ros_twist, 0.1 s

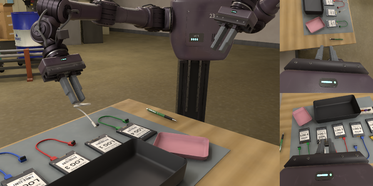R 697 -431 978, 46 48 -74, 73 -68 1, 13. L 540 -33 1090, 28 -49 -83, -76 -64 12, 20. Camera 1346 -236 1222, -94 -4 -33, -4 100 0

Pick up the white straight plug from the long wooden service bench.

right_twist: {linear: {x: -0.028, y: 0.240, z: 0.001}, angular: {x: 0.02, y: -0.03, z: 0.69}}
right_gripper: {position: 0.000}
left_twist: {linear: {x: 0.010, y: -0.006, z: -0.017}, angular: {x: -0.09, y: -0.02, z: -0.08}}
left_gripper: {position: 0.020}
